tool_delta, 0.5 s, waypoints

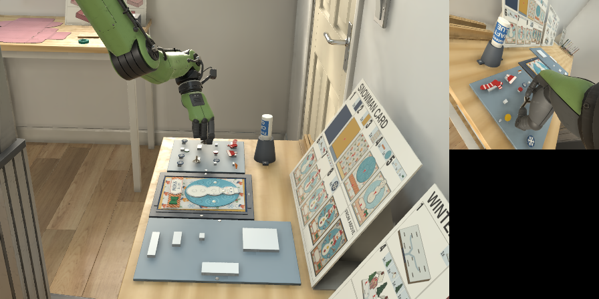R -41 622 1285, 4 100 -3, 36 -4 -93, 17, tips 17 25 106, 17 70 108, 7 44 67, -10 42 60. Base. Camera 645, 1 45 89, 100 -2 0

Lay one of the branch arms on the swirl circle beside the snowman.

R499501500500500500496t500503499i500498499m500500500r500500499 B406500500
